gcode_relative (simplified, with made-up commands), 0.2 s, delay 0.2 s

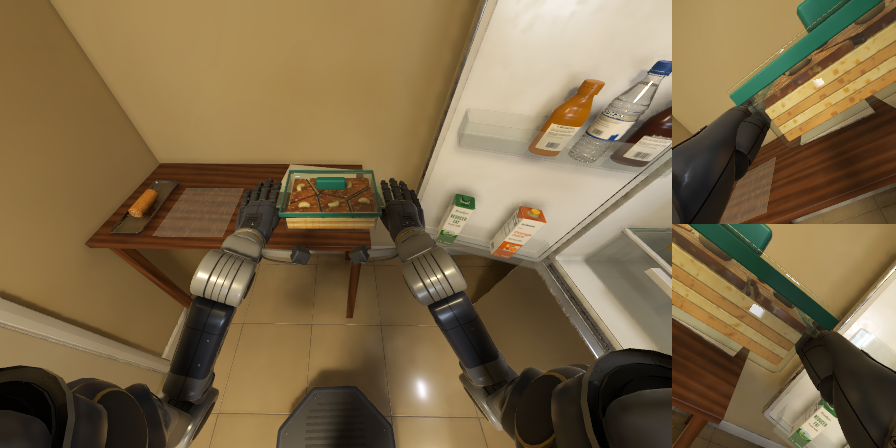R 472 -132 404, 51 1 -86, 86 -6 51, 28, tips 48 106 75, 27 144 96, 4 153 102, -18 145 97, -40 121 88. L 477 131 404, 51 -4 -86, -86 -4 -51, 27, tips 48 -106 75, 26 -143 97, 5 -153 102, -18 -145 98, -40 -123 85. Base. Head -1 48. Camera 114 -2 811, 67 -2 -75, -2 -100 0

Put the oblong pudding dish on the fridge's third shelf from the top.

T1 G91 G1 X0.0 Y0.0 Z0.0 A0.1 B0.2 C0.1 S43.8
T1 M100 (thumb) 2.4 -1.9 -1.4
T2 G91 G1 X0.5 Y-0.1 Z0.4 A0.0 B0.0 C-0.3 S41.5
